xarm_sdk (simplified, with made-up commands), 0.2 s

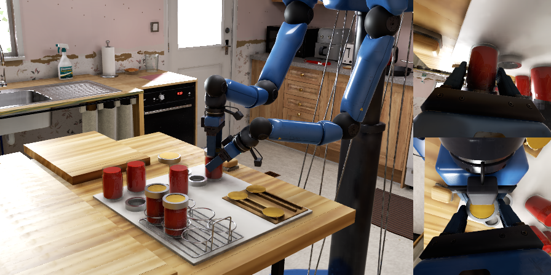R 579 -15 118, 0 1 -100, 71 70 1, 69. L 577 -11 63, 41 -60 -68, 83 56 0, 68. Base. Camera 1396 1382 669, -47 -83 -30, -87 49 1
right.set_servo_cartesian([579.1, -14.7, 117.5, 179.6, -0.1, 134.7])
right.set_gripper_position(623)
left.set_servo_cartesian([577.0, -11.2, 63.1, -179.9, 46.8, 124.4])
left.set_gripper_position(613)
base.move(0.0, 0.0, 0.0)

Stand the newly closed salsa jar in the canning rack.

right.set_servo_cartesian([578.4, -15.2, 115.3, 179.7, -0.1, 134.7])
right.set_gripper_position(547)
left.set_servo_cartesian([577.5, -10.8, 63.0, -180.1, 46.8, 124.3])
left.set_gripper_position(459)
base.move(0.1, 0.0, 0.0)
